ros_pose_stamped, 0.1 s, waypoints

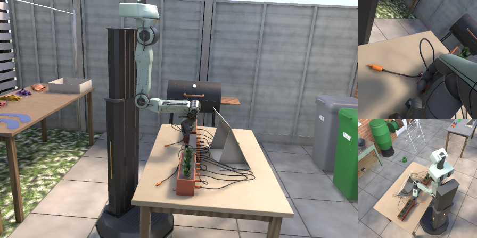R 290 174 85, 6 -3 -100, -73 68 -7, 8, tips 22 37 129, 24 75 131, 8 52 90, -13 48 79. Base. Camera 1224 -1509 803, -49 82 -30, 85 52 5
pose: {position: {x: 0.2897, y: 0.1744, z: 0.0855}, orientation: {x: -0.402, y: 0.915, z: -0.027, w: 0.019}}
gripper: {position: 0.0075}
thumb: {thumb_x: 0.0220, thumb_y: 0.0373, thumb_z: 0.1285}
index: {index_x: 0.0235, index_y: 0.0754, index_z: 0.1306}
middle: {middle_x: 0.0083, middle_y: 0.0524, middle_z: 0.0897}
ring: {ring_x: -0.0134, ring_y: 0.0483, ring_z: 0.0794}
base: {forward: 0.0000, left: 0.0000, turn_left: 0.000}

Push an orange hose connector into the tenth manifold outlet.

pose: {position: {x: 0.2381, y: 0.1712, z: 0.0603}, orientation: {x: -0.485, y: 0.874, z: -0.024, w: -0.004}}
gripper: {position: 0.0073}
thumb: {thumb_x: 0.0224, thumb_y: 0.0371, thumb_z: 0.1284}
index: {index_x: 0.0236, index_y: 0.0759, index_z: 0.1306}
middle: {middle_x: 0.0083, middle_y: 0.0526, middle_z: 0.0890}
ring: {ring_x: -0.0134, ring_y: 0.0481, ring_z: 0.0787}
base: {forward: 0.0004, left: 0.0000, turn_left: 0.000}
